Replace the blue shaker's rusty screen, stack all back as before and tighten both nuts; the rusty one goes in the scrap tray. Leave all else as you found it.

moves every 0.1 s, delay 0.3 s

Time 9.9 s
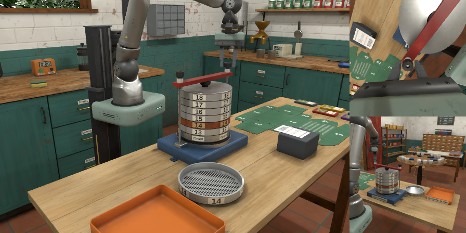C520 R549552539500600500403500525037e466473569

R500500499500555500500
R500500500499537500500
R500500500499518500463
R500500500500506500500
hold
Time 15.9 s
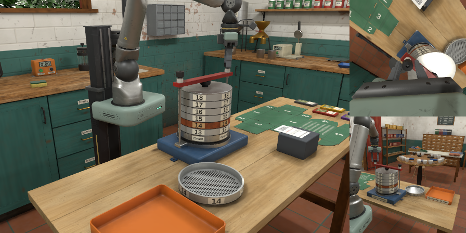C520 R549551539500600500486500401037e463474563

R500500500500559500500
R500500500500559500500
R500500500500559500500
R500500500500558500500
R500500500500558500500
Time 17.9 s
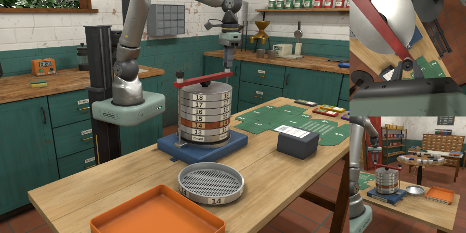C520 R549552539500600500470500595026e467473571

R500499500501444500500e497501492
R500499500501445500500
R500499500501445500500
R500499500501445500500
R500499500500445500500
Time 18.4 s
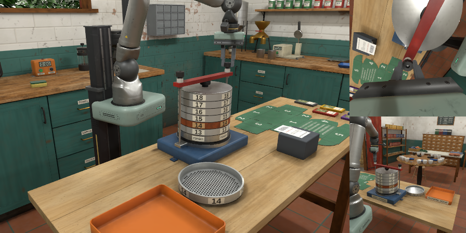C520 R549551539500600500402500521026e465473568

R500499500500445500500
R500499500500444501500
R500499500500444501500
R500499500500445501500e497502490
R500499500500445501500
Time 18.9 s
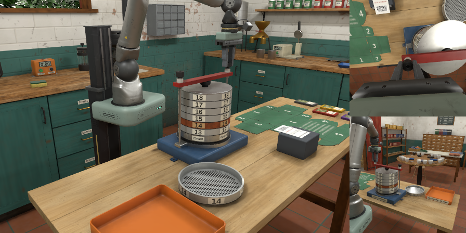C520 R549551539500600500433500425026e464473566

R500499500500444501500
R500499500500444501500
R500499500500445500500
R500499500500445500500
R500499500500444500500
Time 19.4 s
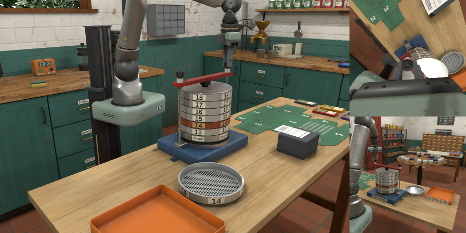C520 R549551539500600500533500406026e463474562

R500499500500444500500e497504486
R500499500500445500500
R500499499500445500500
R500499500500444500500
R500499500500444500500
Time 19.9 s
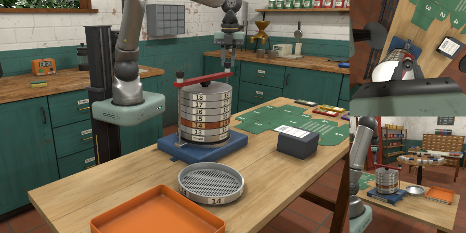C520 R549551539500600500598500482026e461475556

R500499500500449500500e496508481
R500499499500468500500
hold
hold
hold
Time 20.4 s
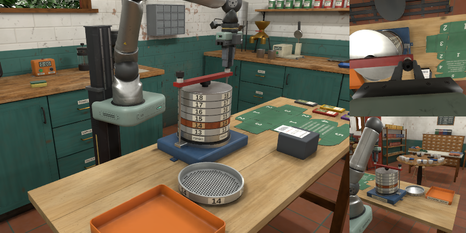C520 R549551539500600500569500572026e460479547

R500499500500504500511
R500499500500511500500
R500500500500530500500
R500501500500549500500
R500500500500557500500
R500499500500558500500
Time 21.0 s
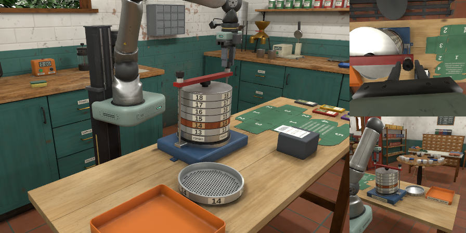C520 R549551539500600500571500570037e460479547

R500500500500558500500
R499500500500559501500
R499500500500559501500
R500500500500558500500
R500500500500558500500e502498507
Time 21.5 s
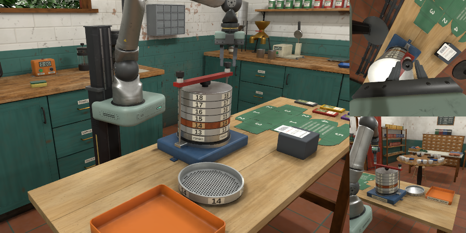C520 R549551539500600500597500475037e461475556

R500500500500559500500
R500500500500559500500
R500500501500559501500
R500500500500559501500
R500500500499558500500
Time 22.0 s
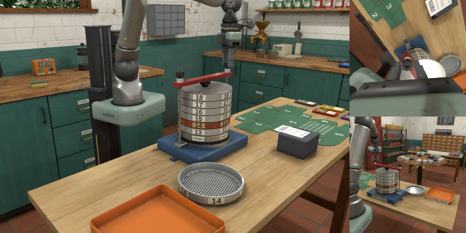C520 R549551539500600500519500402037e463474562

R500499500499558500500
R500500500500559500500
R500501500500559500500
R500500500500558500500
R500500500500559500500e501500502
